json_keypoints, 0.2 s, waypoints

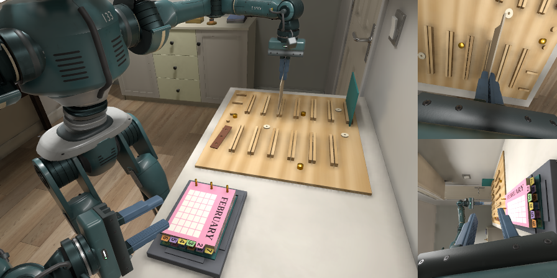R 467 -151 135, 18 98 -8, 24 -12 -96, 40. L 367 522 139, 0 -3 -100, -93 -36 1, 1. Base. Camera 768 -346 521, -54 62 -56, 78 63 -6
{"right": {"points": [446.0, -268.3, 145.4, 460.0, -146.9, 164.1, 474.2, -154.3, 106.6]}, "left": {"points": [367.8, 525.2, 259.2, 357.3, 518.3, 139.4, 377.2, 525.9, 139.1]}, "base": [0.0, 0.0, 0.000]}

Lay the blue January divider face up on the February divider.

{"right": {"points": [429.2, -213.9, 187.6, 429.0, -92.8, 212.5, 460.1, -97.1, 161.8]}, "left": {"points": [403.7, 435.9, 291.7, 382.5, 415.7, 174.9, 401.7, 421.6, 172.2]}, "base": [0.2, -0.3, 0.000]}
